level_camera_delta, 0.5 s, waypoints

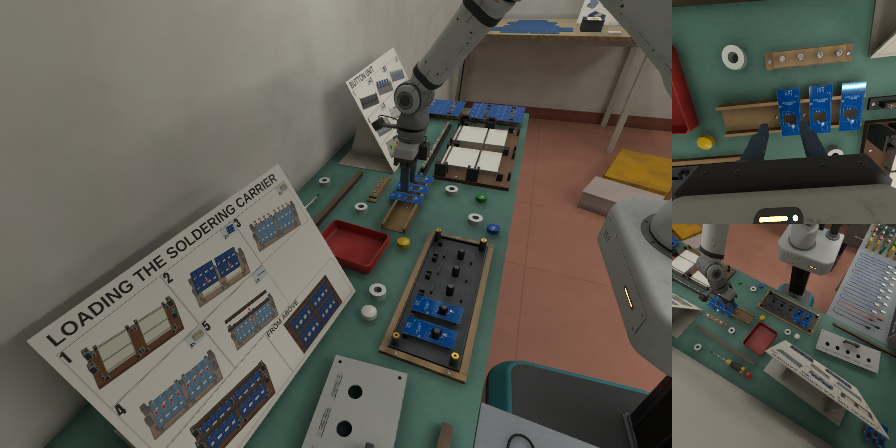R 154 498 807, -1 100 0, 44 0 90, 44. Base. Camera 1370, -4 61 79, 100 6 0

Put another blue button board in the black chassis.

R500517513501500500500 B500500500
